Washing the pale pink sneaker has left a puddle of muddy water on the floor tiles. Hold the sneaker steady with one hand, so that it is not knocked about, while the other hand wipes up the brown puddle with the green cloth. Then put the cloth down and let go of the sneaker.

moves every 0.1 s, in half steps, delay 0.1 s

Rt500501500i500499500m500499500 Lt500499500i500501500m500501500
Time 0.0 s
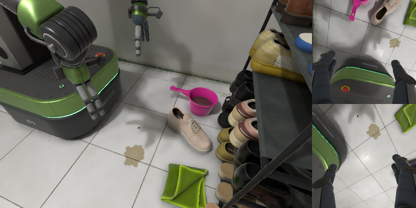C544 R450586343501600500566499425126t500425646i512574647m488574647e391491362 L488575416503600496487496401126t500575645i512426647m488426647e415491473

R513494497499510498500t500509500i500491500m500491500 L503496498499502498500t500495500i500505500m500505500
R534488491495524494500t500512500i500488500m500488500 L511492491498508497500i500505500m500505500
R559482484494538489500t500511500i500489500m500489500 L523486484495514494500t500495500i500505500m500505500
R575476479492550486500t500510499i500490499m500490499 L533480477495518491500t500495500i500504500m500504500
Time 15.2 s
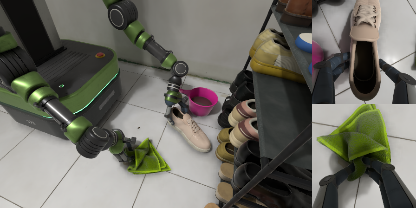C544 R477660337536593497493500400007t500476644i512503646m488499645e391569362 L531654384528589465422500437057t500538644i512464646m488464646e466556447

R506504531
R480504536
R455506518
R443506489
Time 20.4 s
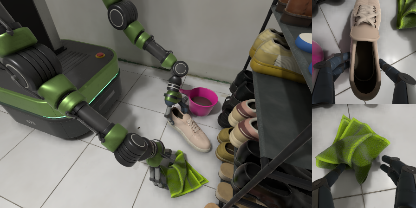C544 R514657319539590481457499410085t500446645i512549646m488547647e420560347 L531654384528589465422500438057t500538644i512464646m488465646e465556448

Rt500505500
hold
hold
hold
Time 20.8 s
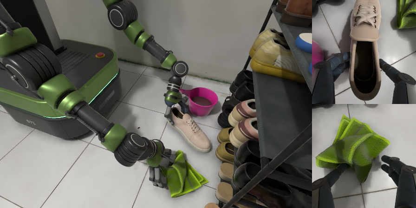C544 R514657319539590481457499410081t500450645i512548646m488548646e420561347 L531654384528589465422500438057t500538644i512464646m488465646e465556448

hold
R500496500
hold
hold
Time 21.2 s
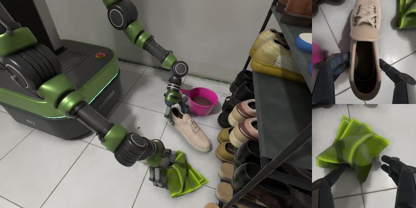C544 R514657319539590481457499410080t500451645i512548646m488548646e420561347 L531654384528589465422500438057t500538644i512464646m488465646e465556448

hold
R488486507t500497500i500503500m500503500 Lt500478496i500517496m500518496
R473472514t500490500i500510500m500510500 Lt500493499i500506499m500506499
R461458518m500509500 Lt500501500i500499500m500499500
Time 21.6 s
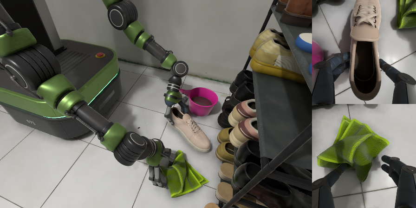C544 R513656319539590481457499410083t500449645i512550646m488550646e419561348 L531654384528589465422500438057t500539645i512464646m488465646e465556448

R459448520 L500496500t500502500i500498500m500498500
R461432518 Lt500502500i500497500m500497500
R465414517 L498492501t500502500i500496500m500497500
R468398515 L495476507t500511500i500487500m500487500
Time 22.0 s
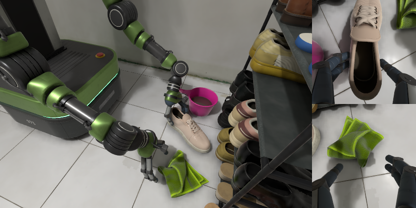C544 R506646323539590481457499410099t500441645i512558646m488557646e406566354 L531654384528589465422500438065t500543645i512460646m488461646e465556448

R473394514 L490454513t500522500i500480500m500476500
R476404511 L483430521t500523500i500479500m500475500
R482422509 L480410526499500498500t500513500m500485500
R489450506 L477400529493500495500m500495500
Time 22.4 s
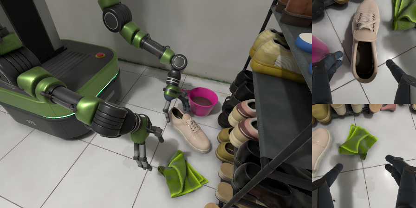C544 R502629325539590481457499410099t500441645i512558646m488558646e397568359 L530645387528589465422500438108t500564645i512440647m488437647e458560451

L477400529490500490500
L479414525487500490500m500501500
L482432519488500492500
L490458513
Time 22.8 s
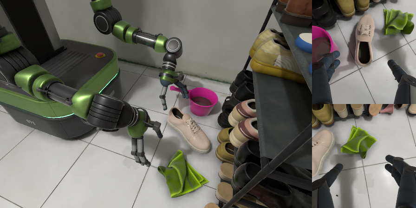C544 R501625326539590481457499410099t500441645i512558646m488558646e395568360 L526629391532586460422500438112t500566645i512436646m488435647e445566459

hold
hold
L500498500
hold
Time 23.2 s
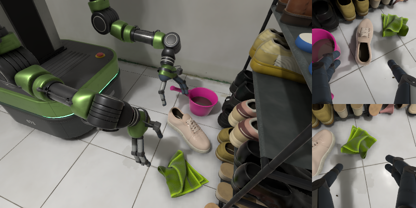C544 R501625326539590481457499410099t500441645i512558646m488558646e395568360 L525625393533584458422500437112t500566645i512436646m488436647e441567461

hold
hold
hold
hold
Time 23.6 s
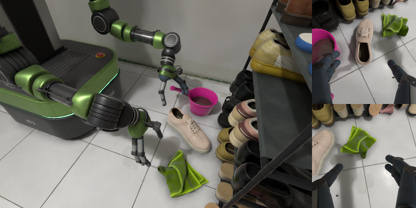C544 R501625326539590481457499410099t500441645i512558646m488558646e395568360 L525625392533584458422499437112t500566645i512436646m488436647e442567461

hold
hold
hold
hold
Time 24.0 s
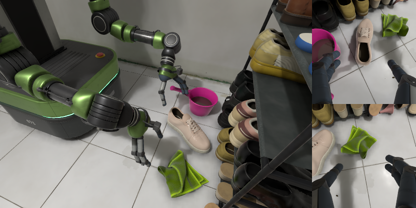C544 R501625326539590481457499410099t500441645i512558646m488558646e395568360 L525625392533584458422500437112t500566645i512436646m488436647e442567461

hold
hold
hold
hold
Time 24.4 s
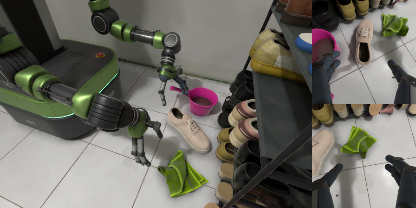C544 R501625326539590481457499410099t500441645i512558646m488558646e395568360 L525625392533584458422500437112t500566645i512436646m488436647e442567461

hold
hold
hold
hold
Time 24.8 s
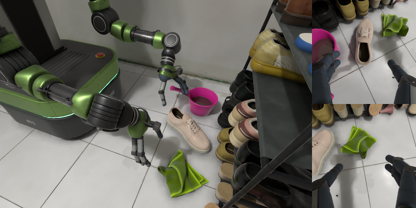C544 R501625326539590481457499410099t500441645i512558646m488558646e395568360 L525625392533584458422500438112t500566645i512436646m488436647e442567461

done
